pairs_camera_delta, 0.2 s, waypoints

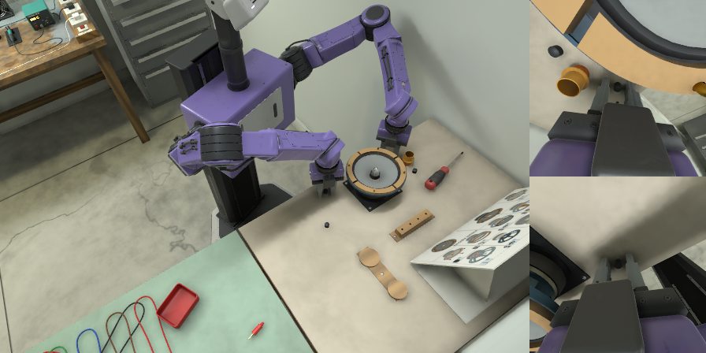R 194 43 1177, 11 59 80, -99 15 2, 30. L 414 -80 1239, 10 59 80, -91 -27 31, 30. Base. Camera 1000, -10 -59 -80

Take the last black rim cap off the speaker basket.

R: position x=+0 y=+0 z=-1 | L: position x=+0 y=-1 z=-1 rotation rx=+0.1 ry=+0.0 rz=+0.0 | base forward=+0 left=+0 turn_left=+0.0
